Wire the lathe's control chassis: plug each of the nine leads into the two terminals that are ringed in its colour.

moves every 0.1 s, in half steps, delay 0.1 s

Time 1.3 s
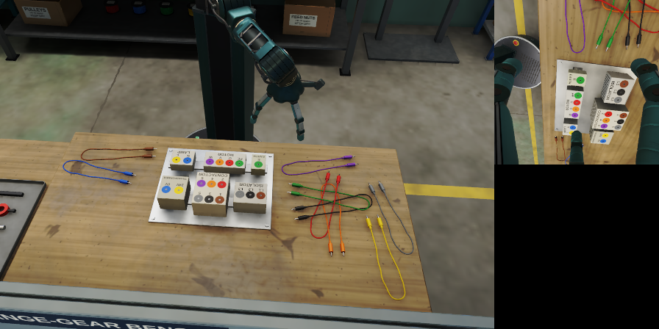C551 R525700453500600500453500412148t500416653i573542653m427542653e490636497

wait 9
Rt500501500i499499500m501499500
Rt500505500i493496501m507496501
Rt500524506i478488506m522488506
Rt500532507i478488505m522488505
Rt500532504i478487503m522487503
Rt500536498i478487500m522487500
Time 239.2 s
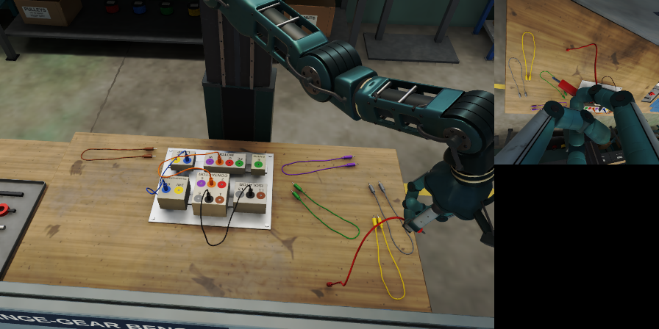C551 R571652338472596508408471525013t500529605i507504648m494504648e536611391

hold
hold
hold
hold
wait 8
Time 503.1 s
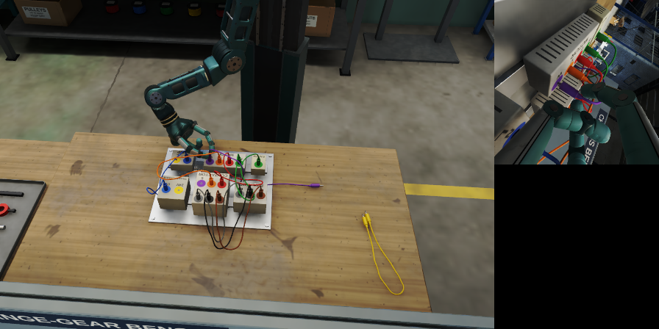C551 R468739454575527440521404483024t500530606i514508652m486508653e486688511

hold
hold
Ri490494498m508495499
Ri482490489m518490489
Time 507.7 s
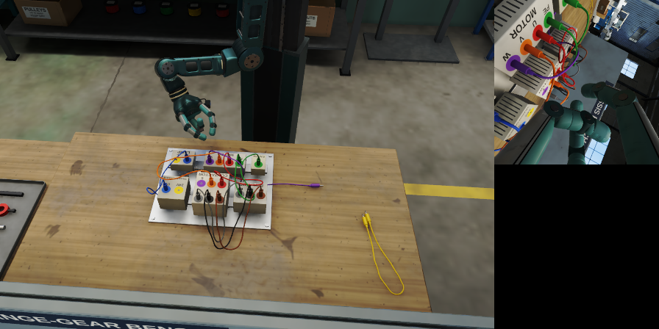C551 R471719456552523418502403474025t500530607i514508652m486508652e501690518

R547488451518552441500
R528494442524546436500
R526496438528540436500
R538498441534534436500
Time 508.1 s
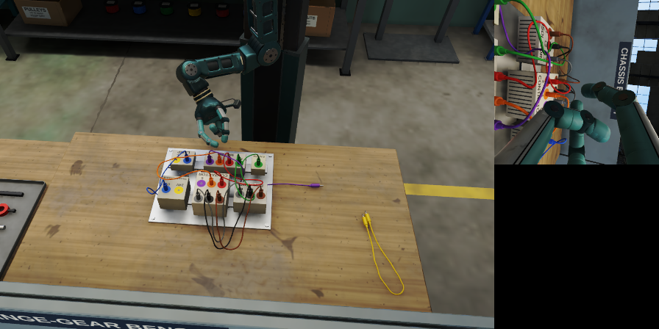C551 R480716445529521406454418467025t500530607i514508652m486508652e514689524

R557498448540526435500
R578498463546520437500
R593498478550514438500
R604500499556508442500
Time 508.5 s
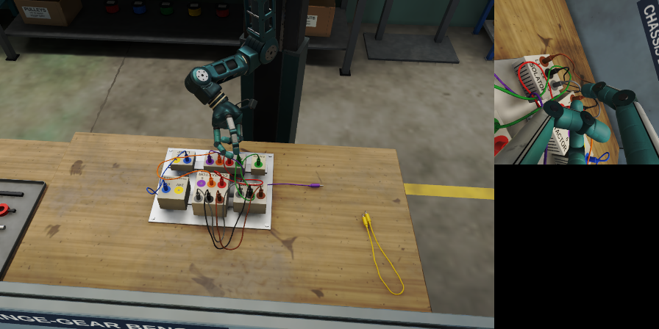C551 R494716435524538411418459460025t500530607i514508652m486508652e512689526

R609502513563504448500
R609504517565502453500
R605506513567502455500
R594512502569504459500
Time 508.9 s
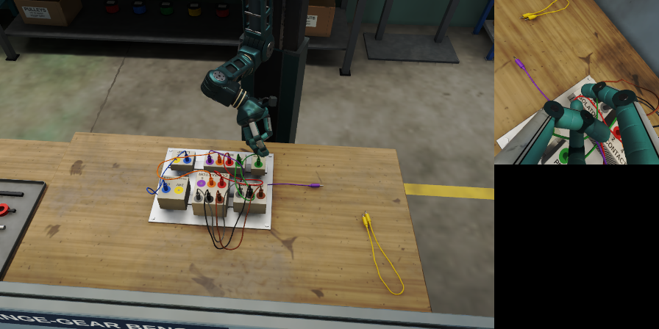C551 R516718438538563433410509457025t500530607i514508652m486508652e510689528

R585520486572506463500
R574534475574506467500
R566550471572504469500
R554564474566502473500
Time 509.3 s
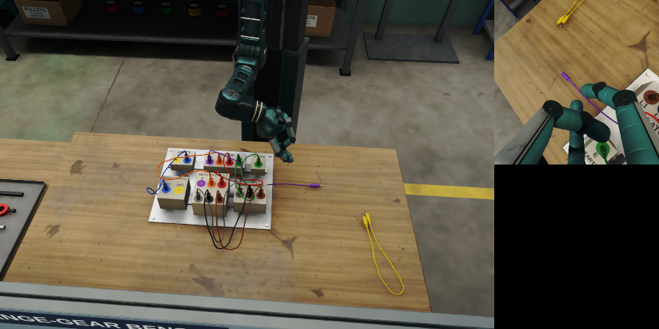C551 R534724437554578469416549477025t500530607i514508652m486508652e504690517

R543572481557500480500
R529576488541500487500
R520578495526500494500
R514564499
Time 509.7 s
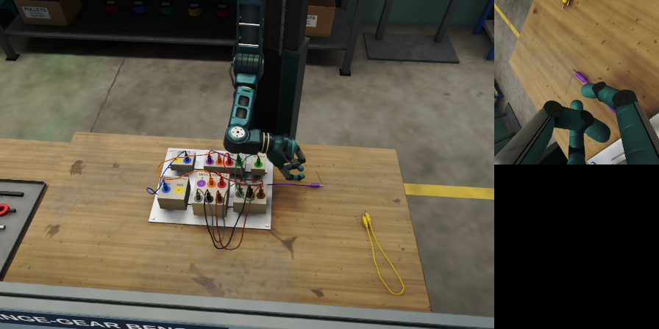C551 R542739434564577498423564499025t500530607i514508652m486508652e502688500

R512546499502500500500
R508524499
hold
hold
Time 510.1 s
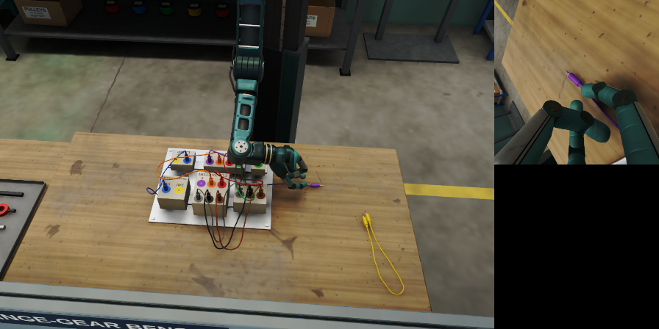C551 R545747434564577500423564501025t500530607i514508652m486508652e501686494

hold
R510510501
R520522503
R522526502
R520526501
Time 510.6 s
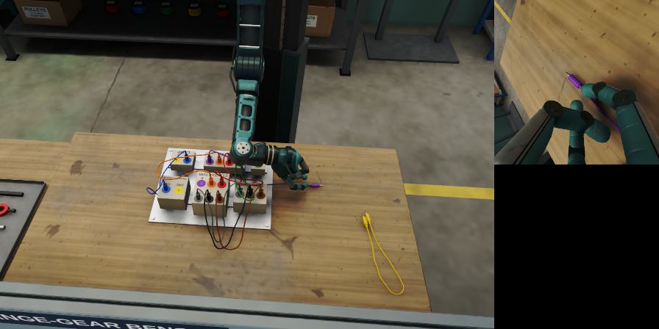C551 R547749435564577500423564500025t500530607i514508652m486508652e502686493

R514524499
R508520499
R504514500
R502510500
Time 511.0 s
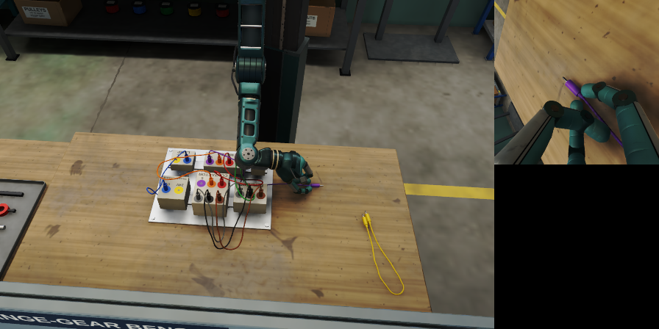C551 R550754435564577500423564500024t500530607i514508652m486508652e503685490

R502510502i501501502m499500502
Ri503502503
Ri504502503
Rt500499498i507504504m495503504
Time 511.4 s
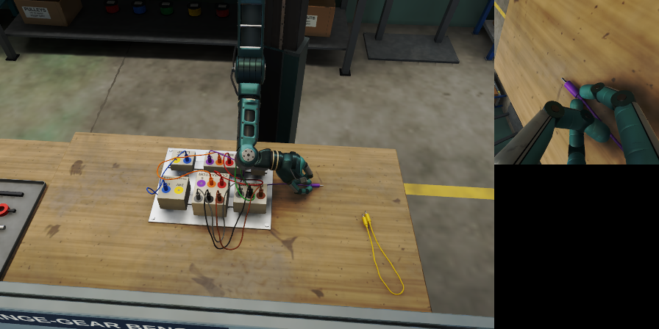C551 R550755434565576499424565500021t500530607i512507652m488507652e503684489

Ri509505504m493504504
hold
hold
Ri491495496m509495496
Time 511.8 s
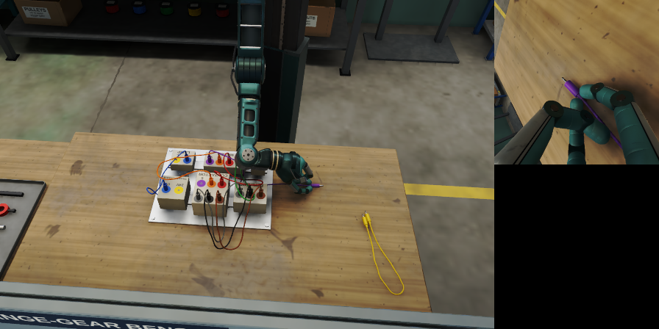C551 R550754434565576499424565500020t500529605i512507652m489507652e503684489

Rt500500501i488493493m512493493
Rt500501500
Rt500500497i493496496m507496496
Rt500499497i494497497m506497497
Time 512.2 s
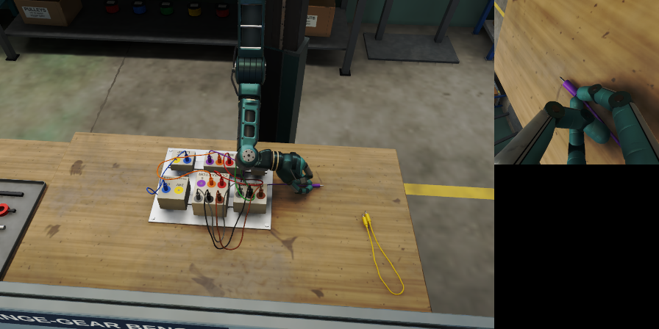C551 R550755434564577500423564500015t500529605i508505650m492505650e503684489

hold
Ri495497497m505497497
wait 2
R502508502t500501503
R502510502t500501504
R502510502
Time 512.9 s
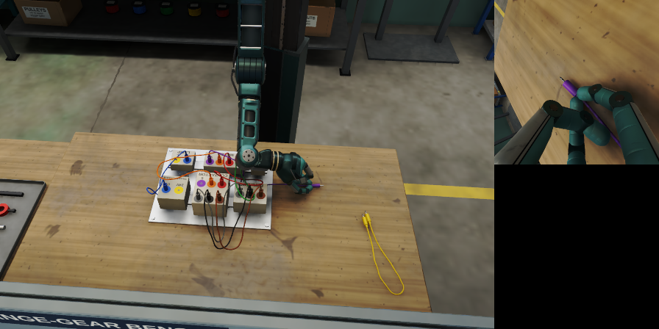C551 R550755435565576500424565500015t500529604i509505650m492505650e503684488

R502508502
R502496502t500500498
R502480502
R500466500m506496497
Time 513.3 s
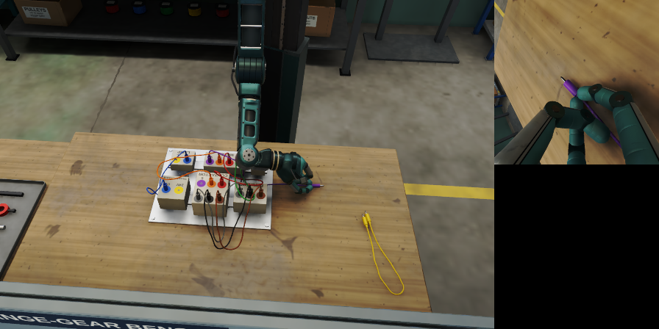C551 R550755435564577500423564500016t500529605i509505650m492505650e503685489

R498462502i492496495m508495495
R498476502t500500501i491495495m509495495
Ri490494494m509495494
Rt500500502m510494494
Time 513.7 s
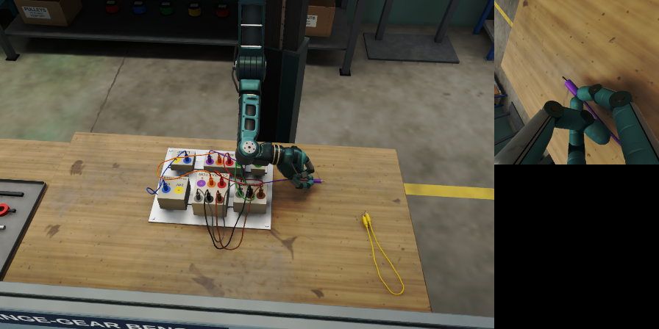C551 R550749435564577500423564500015t500529605i508505650m492505650e503686494

Rm510494493
hold
hold
R500484502
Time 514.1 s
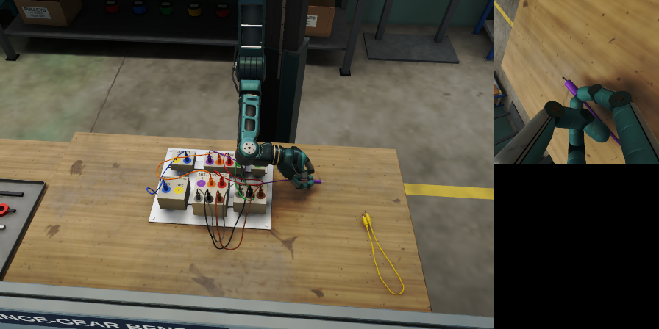C551 R550749435564577500423564501015t500529607i508505650m492504650e503686494

R498470504498500500500
R491458513488500505500
R484452523476498508500
R474446534467496512500
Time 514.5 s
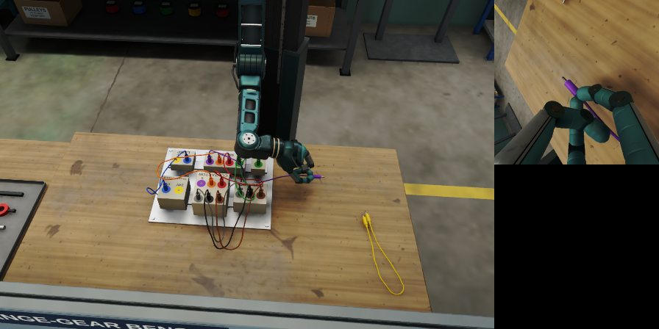C551 R549742436562578495422562497015t500529607i508505650m492504650e503688499

R467442538457494515500
R452436533445490520500
R440434526436488526500
R433438513432484531500
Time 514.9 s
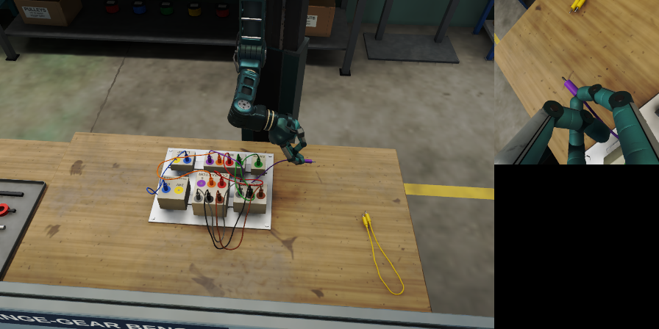C551 R540729443554579471416547473015t500529607i508505650m493504650e504690518

R428444501430482533500
R425450481432484537500
R420456467434486539500
R417462458437488540500
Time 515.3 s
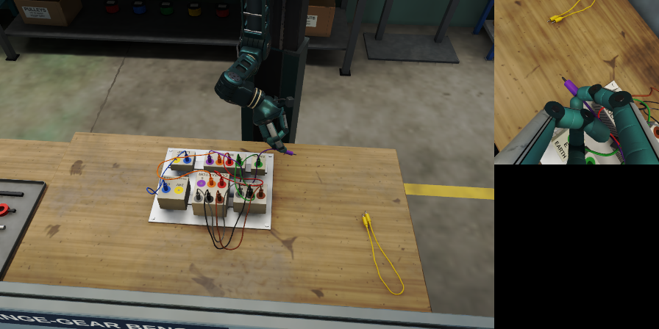C551 R524718441540568439414506450015t500529607i508505650m493504650e508689528

R417466456439490542500
R419470459439488546500
R424472469441484552500
R437476484448480556500
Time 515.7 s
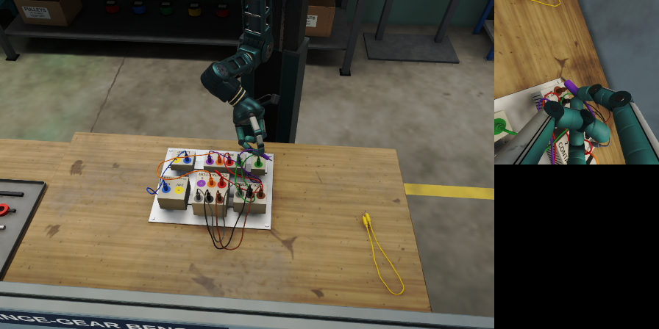C551 R507710431530545416425457450015t500529607i508505650m493504650e509689527

R447480494454474557500
R453486493462468561500
R453492487468462562500
R442494472476456564500
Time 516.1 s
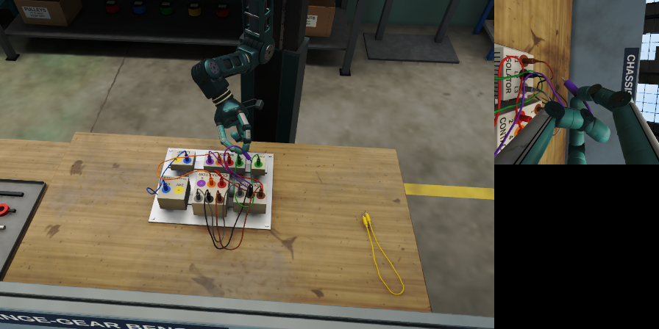C551 R495706429532529410461417459015t500529607i508505650m493504650e509690525

R427496461484454561500
R411498464492454559500
R402506477498456552500
R405524490507456540500
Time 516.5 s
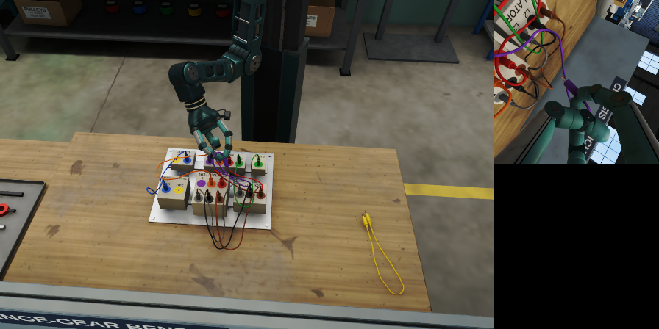C551 R480706422547537420513407465015t500529607i508505650m493504650e498689511

R418546502516458529500
R440568504517468517500
R460578503513482509500
R480566501506492504500
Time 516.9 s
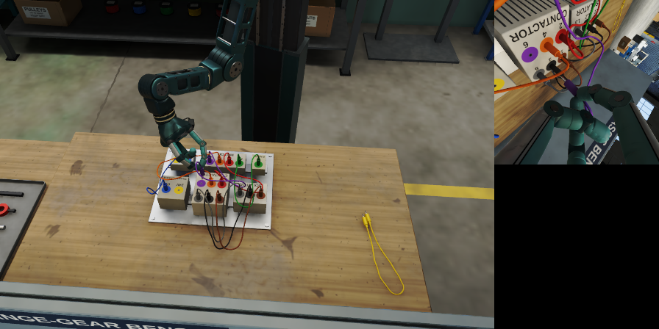C551 R464717423559553438538415464015t500529607i508505650m493504650e484685498

R494546500
R502524500
hold
hold
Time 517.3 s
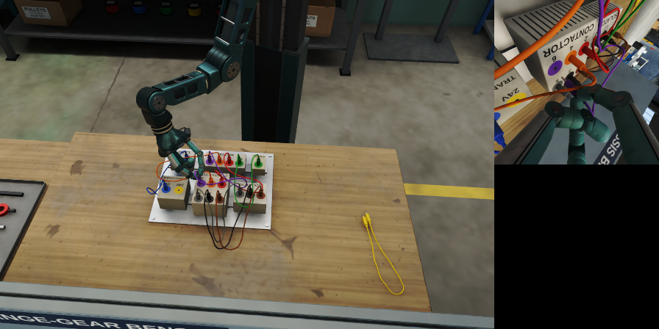C551 R463726423559554440540416463015t500529607i508505650m493504650e482684497

hold
hold
R503498510513500509500
R505498520521500519500
R503498516515500515500
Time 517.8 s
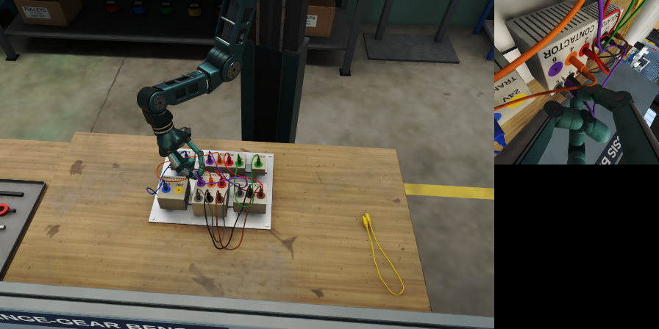C551 R463726424558557442542418461015t500529607i508505650m493504650e483684497

hold
hold
hold
hold
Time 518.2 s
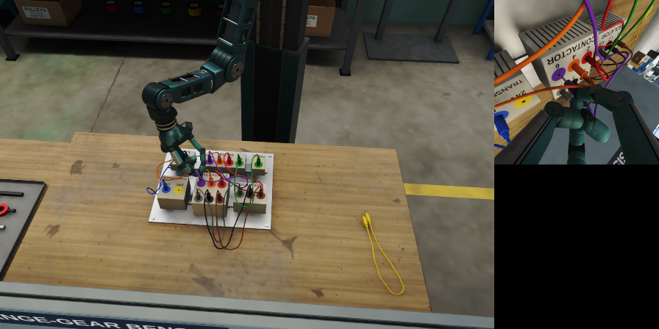C551 R463726426554565446547424455015t500529607i508505650m493504650e484685497

hold
hold
hold
R500502502
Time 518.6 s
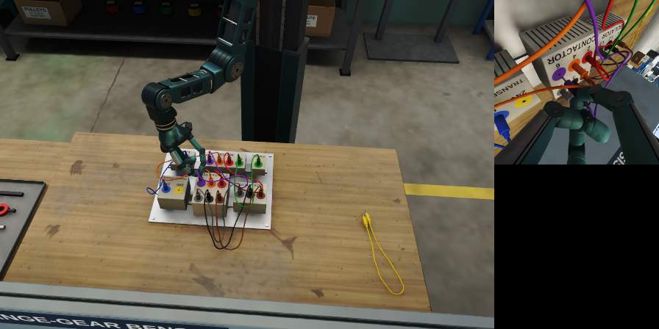C551 R463726426554565446547424455015t500529607i508505650m493504650e484685497

R500504502
R500508502
R500510500
R502512500
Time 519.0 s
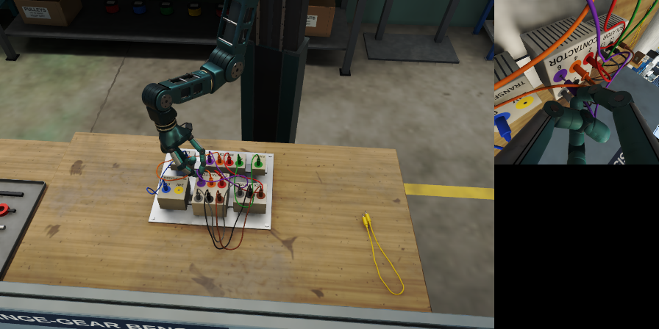C551 R463727426554565446547424456015t500529607i508505650m493504650e485685497

R502510500
R500510500
hold
hold
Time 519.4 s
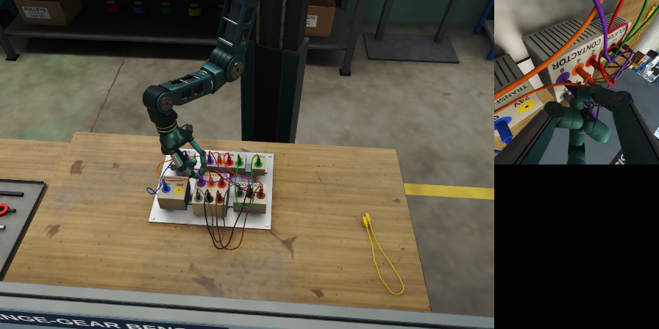C551 R463729426554565446547424456015t500529607i508505650m492504650e485685497

hold
R502512500
R502518500
R502522500
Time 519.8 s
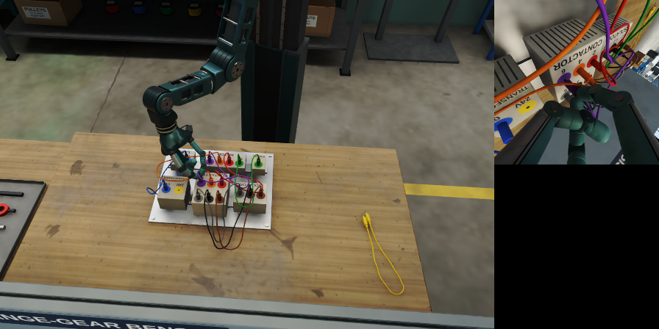C551 R463730426554564446547424456015t500529607i508505650m492504650e485685497

R502524500
R500522502
Rt500500498
R500512500502502502500
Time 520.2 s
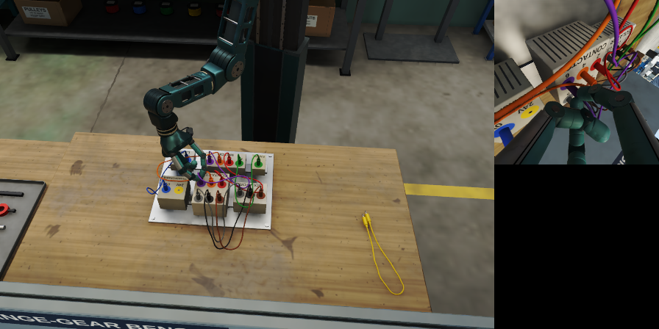C551 R463731426554564446547423457016t500529607i509505650m492505650e485685497

hold
hold
R500504500
R500496500
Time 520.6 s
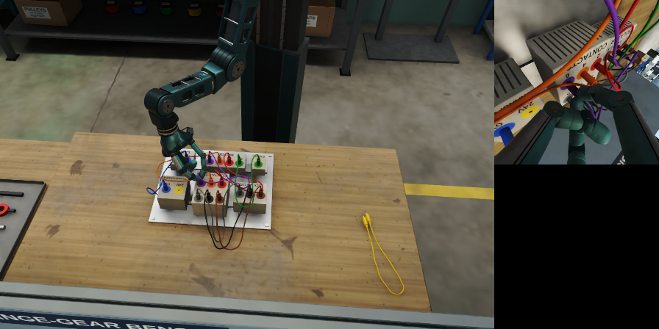C551 R463731426553564445547423456016t500529605i509505650m492505650e485685498

hold
hold
Rt500500502
hold
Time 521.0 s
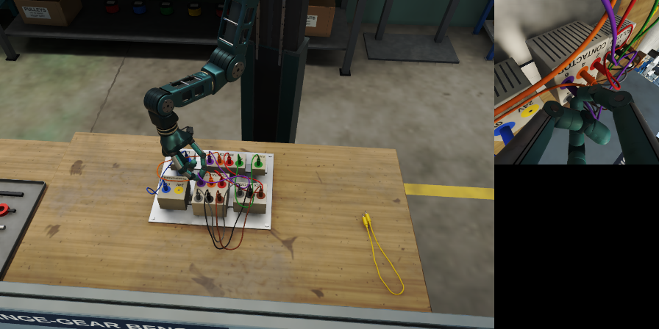C551 R463731426553565446547424455015t500529605i508505650m492504650e485685498

Rt500500499i506503499m494503499
Ri509505499m491505499
Ri509505499m491505499
Ri507504501m493504501
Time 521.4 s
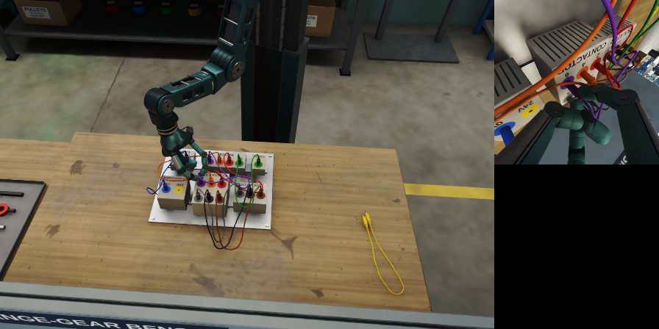C551 R463731426553565446547424455023t500529604i513508648m487507648e485685498

Rt500500501i501501503m499501503
Ri498499503m502499503
Rt500500502i497498503m503498503
hold
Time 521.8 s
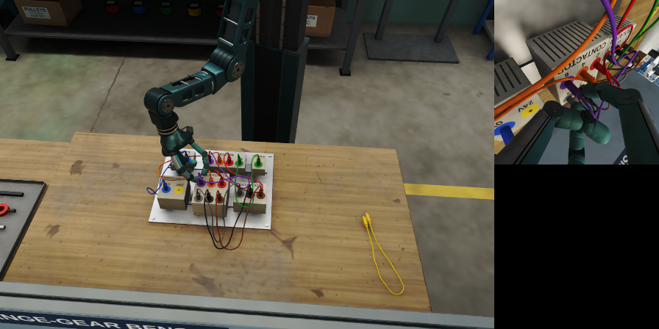C551 R463731426553565446547424455027t500529605i515509651m484509651e485685498

hold
hold
R493484509
R483466519
R480440529494502504500
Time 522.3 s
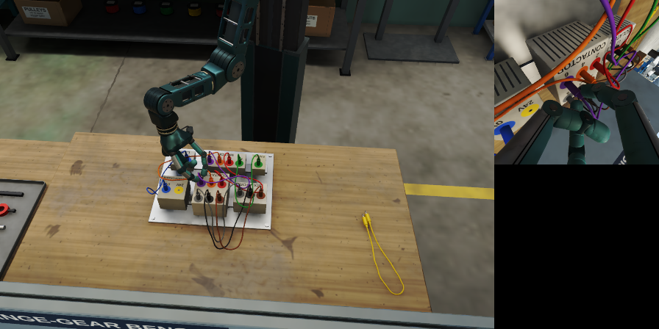C551 R463730427553565446547424455024t500529607i513508652m486508652e485685498

R490424533487504509500
R526426524479512511500
R567440509473522510500
R606460497472532500500
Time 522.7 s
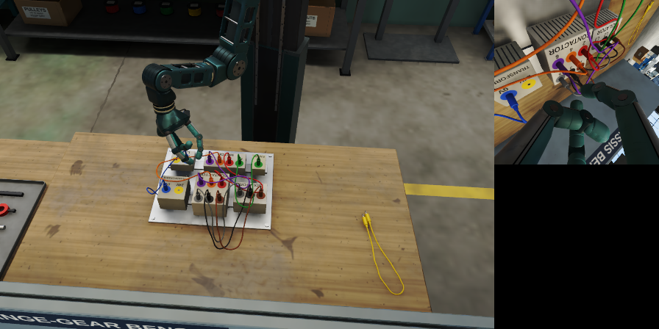C551 R461716432547563438550423460024t500529607i514508652m486508652e489687504

R627480487477536488500
R633494477482538473500
R626502467487540463500
R622508460495540452500
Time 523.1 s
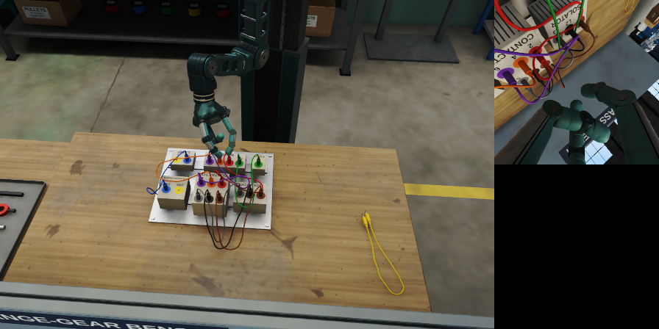C551 R485710429532549419535414462024t500529606i514508652m486508652e506690521

R622510460502538448500
R627516477516536447500
R630522497527536450500
R629534509541534461500
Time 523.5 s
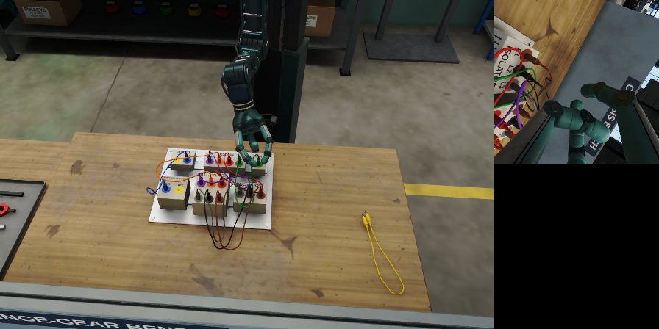C551 R510711422523542412492411456024t500529607i514508652m486508652e506689528

R621548510554530470500
R608568503563528488500
R596584493568524503500
R578584491567516515500
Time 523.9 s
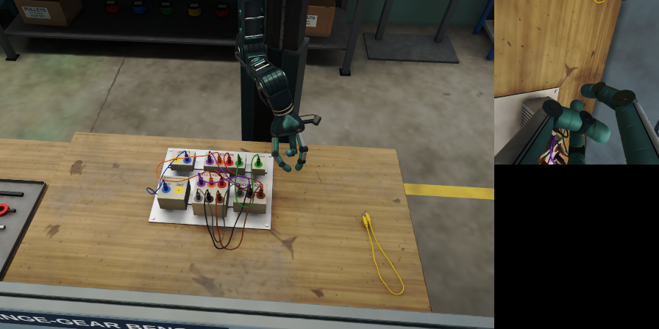C551 R535722425513567427462435434024t500529606i514508652m486508652e505690517

R560576494560508522500
R542564497548504523500
R528552498538502521500
R514542499525502514500
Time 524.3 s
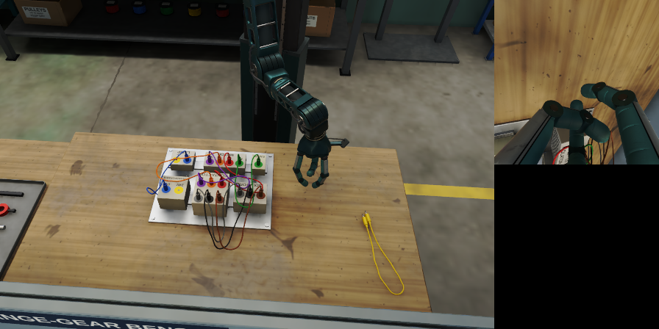C551 R548739424496592460463461416024t500529607i514508652m486508652e517685493

R508534499513502507500
R504520502
R502506500502500500500
hold
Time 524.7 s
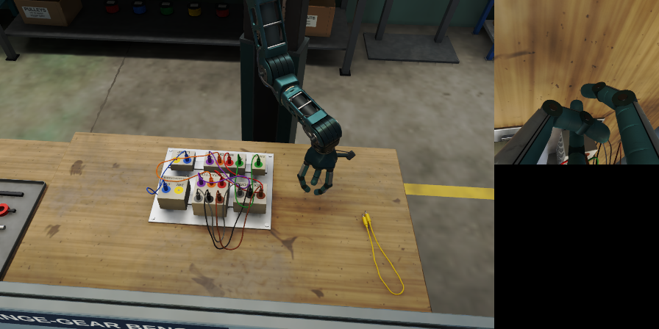C551 R550746424488595471464469412024t500529607i514508652m486508652e521681485

hold
B501500501
B505500508
B513500521
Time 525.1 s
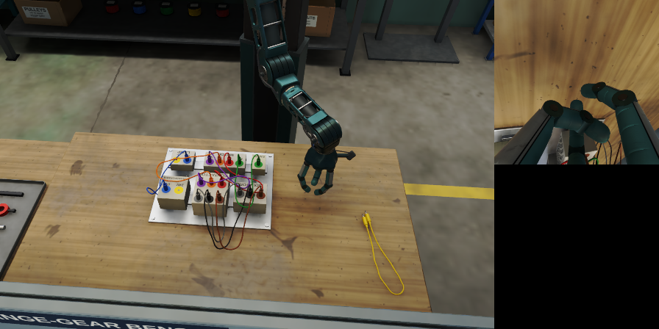C551 R550746424488595472464469412024t500529606i514508652m486508652e522681484

R500500500 B523501538
B531501552
B538502562
R502504496 B543503569
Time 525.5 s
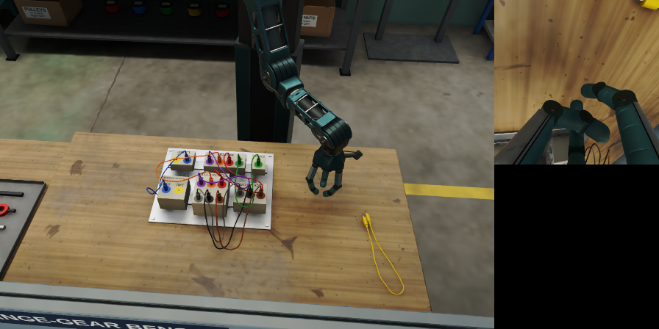C551 R558746422491595470473469409024t500529607i514508652m486508652e523681478

B545503575
B545503573
B543503569
B538502563
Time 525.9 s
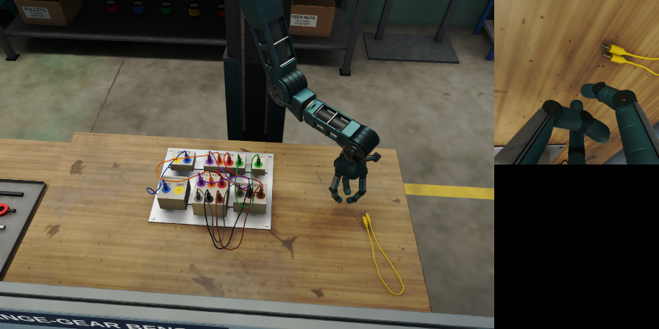C551 R575746415497595470493470405024t500529606i514508652m486508652e529681464

R500498500 B532502552
B524501540
B515501524
R498498502
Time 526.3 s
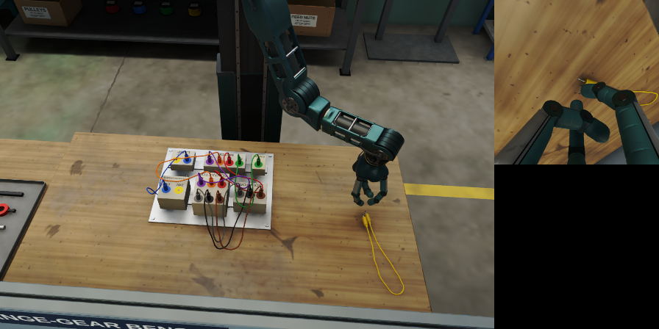C551 R589746413502595470508470405024t500529607i514508652m486508652e536681454

hold
hold
hold
hold
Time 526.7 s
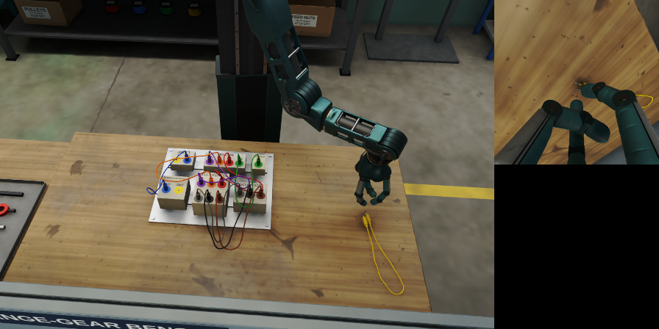C551 R590746414503595470509469405024t500529606i514508652m486508652e537681453

hold
hold
hold
Ri502501500m499501500
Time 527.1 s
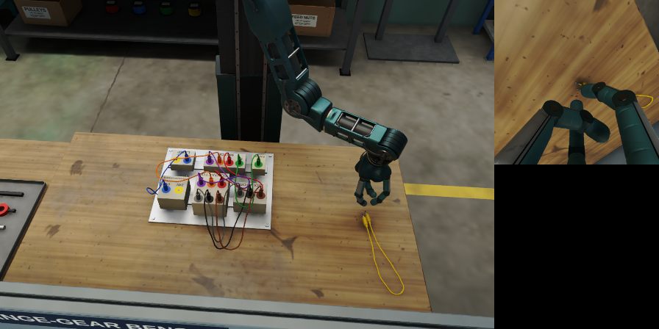C551 R590746413503595470509470405024t500529607i514508652m486508652e537681453

hold
hold
hold
hold
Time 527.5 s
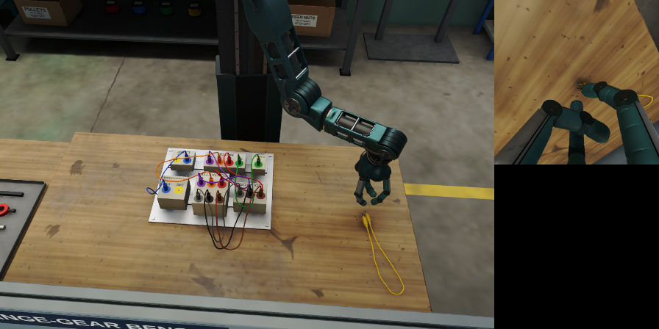C551 R590746414503595470509469405026t500529606i515509652m485509653e537681453

hold
hold
hold
hold
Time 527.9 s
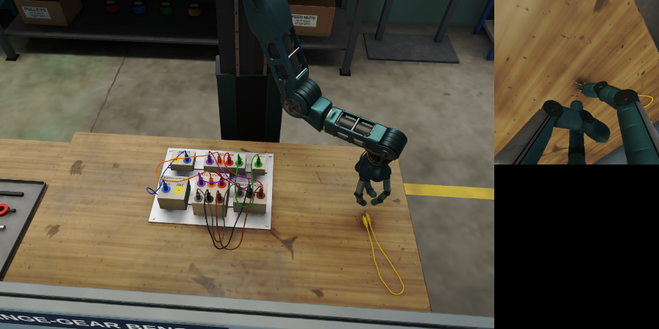C551 R590746414503595470509469405026t500529607i515509652m485509653e537681453

hold
R500510500
R500522500
R500532500
